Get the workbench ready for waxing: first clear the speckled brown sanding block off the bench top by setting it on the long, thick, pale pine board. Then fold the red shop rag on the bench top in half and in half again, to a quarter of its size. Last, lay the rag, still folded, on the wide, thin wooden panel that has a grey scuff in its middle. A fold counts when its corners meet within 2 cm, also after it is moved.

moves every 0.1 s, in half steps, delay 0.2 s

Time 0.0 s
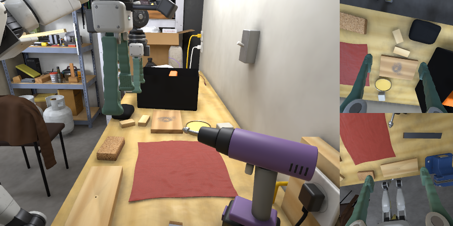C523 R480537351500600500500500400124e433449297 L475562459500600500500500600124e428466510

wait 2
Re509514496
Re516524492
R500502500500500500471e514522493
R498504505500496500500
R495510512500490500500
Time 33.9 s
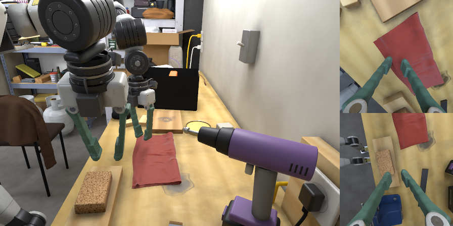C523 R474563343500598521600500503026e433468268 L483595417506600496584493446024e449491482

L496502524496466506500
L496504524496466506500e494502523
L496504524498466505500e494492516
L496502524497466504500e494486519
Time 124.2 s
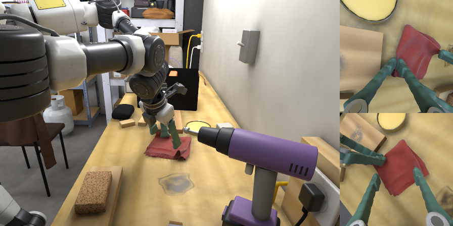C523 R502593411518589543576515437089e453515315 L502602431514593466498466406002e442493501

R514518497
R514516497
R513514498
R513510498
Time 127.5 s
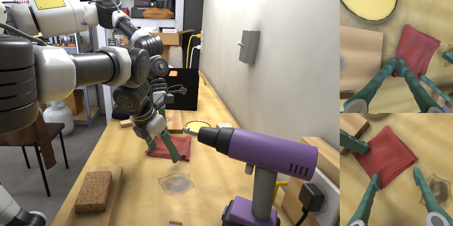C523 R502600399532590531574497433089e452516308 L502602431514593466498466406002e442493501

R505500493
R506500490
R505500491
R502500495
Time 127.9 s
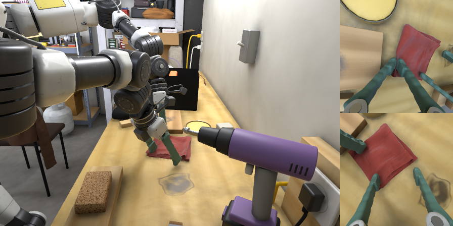C523 R503601398532590531574497433089e452517307 L502602431514593466498466406002e442493501

R501500497
hold
R500490500
R500478500
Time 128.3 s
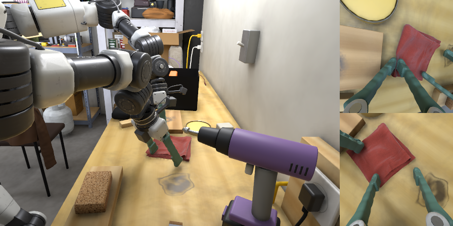C523 R504601397532590531574497433089e452517306 L502602431514593466498466406002e442493501

R500472500
R500474500
R500484500
hold
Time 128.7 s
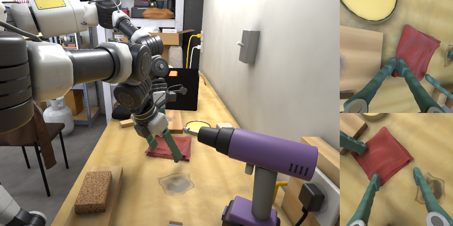C523 R503596397532590531574497433089e452514306 L502602431514593466498466406002e442493501

hold
L500498500500500500518
hold
L500498500
hold
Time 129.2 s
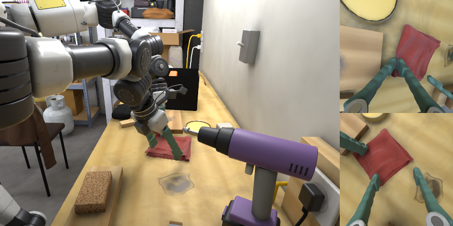C523 R503595397532590531574497433089e452514306 L502602431514593466498466406007e442493501

hold
hold
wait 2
R499506507
R497512517
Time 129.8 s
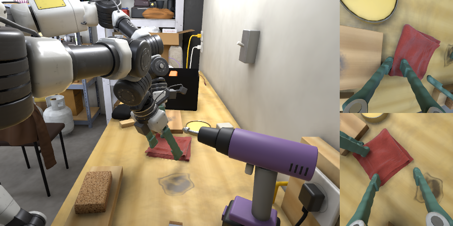C523 R503595397532590531574497433089e452514306 L502602431514593466498466406020e442493501

R496520520
R497522517
R500522509
R501518502
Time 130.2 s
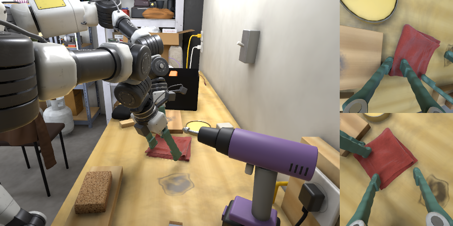C523 R503599401532590531574497433089e452516310 L502602431514593466498466406020e442493501

R503510496
R505502493e501496497
R508502489e501490493
R509502487e501496493
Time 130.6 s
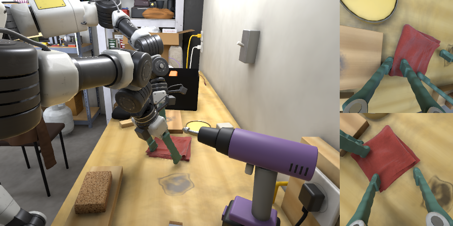C523 R503601400531590531574497433090e452517310 L502602431514593466498466406020e442493501

R507502488
R506502490
hold
hold
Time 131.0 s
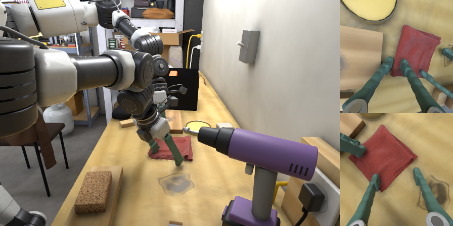C523 R505601398531590531574497433090e452517308 L502602431514593466498466406020e442493501

hold
L499500494
R502500499 L501502488500500500493
hold
L501502497500500500480
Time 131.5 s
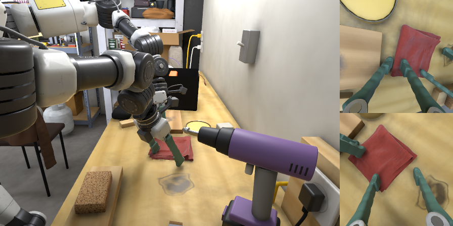C523 R505601398531590531574497433090e452517308 L502602430514593466498466406020e443493500

L500502500
L500504500
L500502500
R500502500
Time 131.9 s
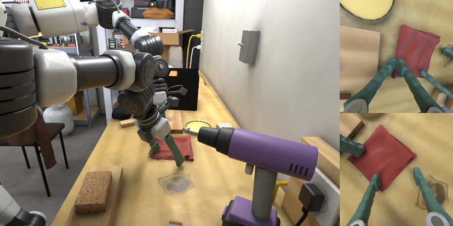C523 R505601398531590531574497433089e452516308 L503603429514593466498466406002e443494500

hold
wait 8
R500490500
R502480504
R504476518504500505500
